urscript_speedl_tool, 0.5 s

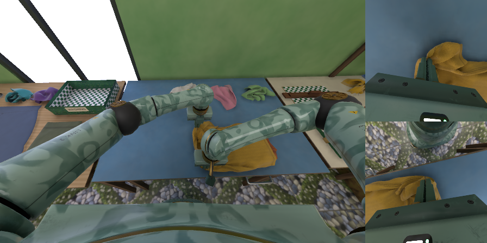R 98 530 148, 0 100 -2, -100 0 -4, 2. L 76 530 356, 0 100 0, 100 0 4, 3. Base. Head 0 54. Camera 1369, 0 81 58, 100 0 0

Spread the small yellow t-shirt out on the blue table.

speedl(in_tool([-0.007, -0.001, -0.119, 0.00, 0.00, -0.07]), a=5) # right
rq_move(255) # right
speedl(in_tool([0.021, -0.018, -0.118, -0.01, -0.01, -0.08]), a=5) # left
rq_move(255) # left
set_base([0.000, 0.000, 0.000])
set_head([0.00, 0.00])
